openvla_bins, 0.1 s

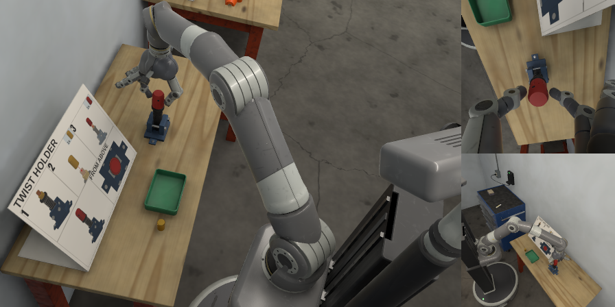R -230 -182 1336, -16 62 77, -91 -39 13, 44, tips 0 -34 175, 30 123 159, 0 33 178, -30 123 158. Base. Camera 1917, 15 -62 -77

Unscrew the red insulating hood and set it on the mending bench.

128 128 128 122 154 160 73 128 128 128 128 130 127 128 128 128 128 129 127 128 128 128
